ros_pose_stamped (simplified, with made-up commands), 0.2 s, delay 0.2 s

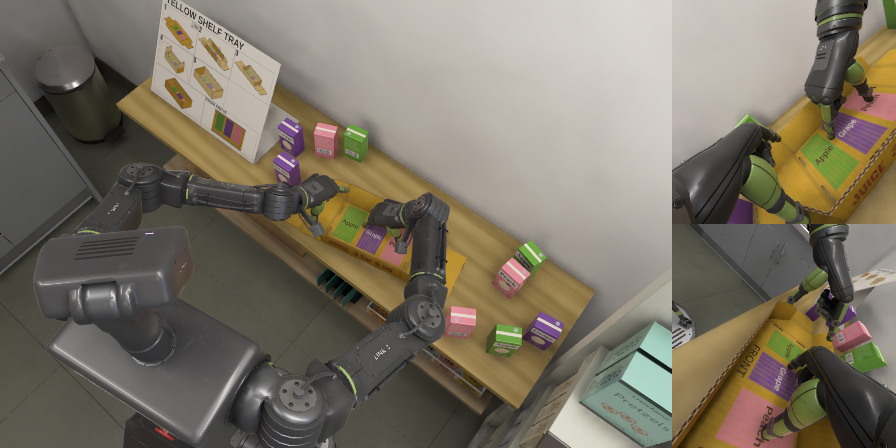R 572 -124 815, 1 -2 -100, 3 100 -2, 61, tips 14 -3 125, 11 101 125, 6 45 63, -10 43 56, -22 42 51. L 561 22 859, 21 -5 -98, -94 27 -21, 74, tips 15 14 122, 15 -106 124, 6 -43 74, -10 -40 66, -21 -39 59. Base. Camera -56 -364 2116, 41 24 -88, 49 -87 -1
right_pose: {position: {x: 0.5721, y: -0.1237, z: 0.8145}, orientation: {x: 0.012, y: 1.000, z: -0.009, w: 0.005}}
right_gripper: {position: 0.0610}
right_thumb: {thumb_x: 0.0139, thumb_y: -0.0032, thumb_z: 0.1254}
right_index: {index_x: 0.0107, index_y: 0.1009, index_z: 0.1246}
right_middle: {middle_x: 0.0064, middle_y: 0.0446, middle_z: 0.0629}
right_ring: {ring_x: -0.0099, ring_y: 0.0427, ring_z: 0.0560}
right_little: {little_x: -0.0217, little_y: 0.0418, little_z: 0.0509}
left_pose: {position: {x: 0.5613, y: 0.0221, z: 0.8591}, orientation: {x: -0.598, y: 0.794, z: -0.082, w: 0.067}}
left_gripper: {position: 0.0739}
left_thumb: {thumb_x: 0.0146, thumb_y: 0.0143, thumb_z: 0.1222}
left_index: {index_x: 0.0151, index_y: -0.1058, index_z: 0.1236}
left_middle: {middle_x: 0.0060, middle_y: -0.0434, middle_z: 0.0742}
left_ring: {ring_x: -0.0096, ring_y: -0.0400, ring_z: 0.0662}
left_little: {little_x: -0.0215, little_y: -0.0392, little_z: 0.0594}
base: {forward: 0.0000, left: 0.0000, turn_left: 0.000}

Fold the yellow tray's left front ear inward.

right_pose: {position: {x: 0.5655, y: -0.1282, z: 0.7943}, orientation: {x: 0.009, y: 1.000, z: -0.023, w: -0.004}}
right_gripper: {position: 0.0348}
right_thumb: {thumb_x: 0.0159, thumb_y: 0.0188, thumb_z: 0.1274}
right_index: {index_x: 0.0154, index_y: 0.0750, index_z: 0.1280}
right_middle: {middle_x: 0.0064, middle_y: 0.0444, middle_z: 0.0629}
right_ring: {ring_x: -0.0100, ring_y: 0.0429, ring_z: 0.0558}
right_little: {little_x: -0.0213, little_y: 0.0419, little_z: 0.0509}
left_pose: {position: {x: 0.5701, y: -0.0331, z: 0.8576}, orientation: {x: -0.595, y: 0.796, z: -0.085, w: 0.070}}
left_gripper: {position: 0.0703}
left_thumb: {thumb_x: 0.0157, thumb_y: 0.0102, thumb_z: 0.1232}
left_index: {index_x: 0.0151, index_y: -0.1055, index_z: 0.1243}
left_middle: {middle_x: 0.0060, middle_y: -0.0433, middle_z: 0.0748}
left_ring: {ring_x: -0.0097, ring_y: -0.0401, ring_z: 0.0667}
left_little: {little_x: -0.0214, little_y: -0.0393, little_z: 0.0593}
base: {forward: 0.0002, left: -0.0001, turn_left: 0.000}
